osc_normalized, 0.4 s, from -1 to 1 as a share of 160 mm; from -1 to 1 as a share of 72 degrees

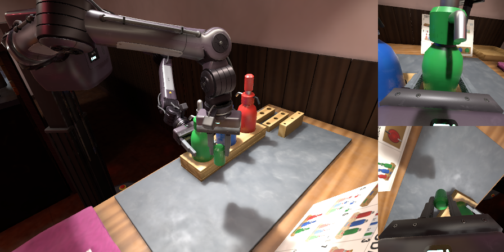R 587 -315 192, 1 0 -100, -99 17 -1, 32. L 532 -187 103, 63 -74 -21, -76 -65 0, 80. Base. Camera 582 -803 585, -13 84 -53, 99 10 -8

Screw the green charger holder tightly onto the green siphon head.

[-0.169, 0.241, 0.501, -0.001, -0.003, 0.162, 0.60, 0.000, 0.000, 0.000, 0.000, 0.000, 0.000, -0.12, 0.000, 0.000, 0.000]
